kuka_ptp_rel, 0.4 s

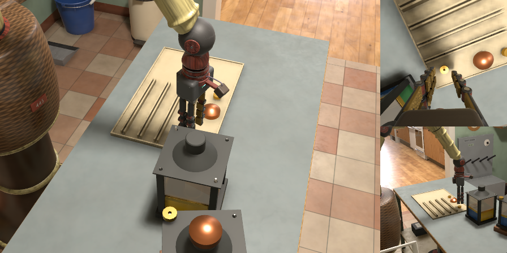R joints -12 34 32 81 0 33 -159, 633 131 75, 0 0 -100, 15 99 0, 40. Torso joints 326. Base. Camera 977 -569 881, -31 62 -72, 88 47 2

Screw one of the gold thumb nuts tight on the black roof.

PTP_REL {A1 0.00, A2 0.16, A3 0.04, A4 -0.10, A5 0.18, A6 -0.09, A7 -0.43}
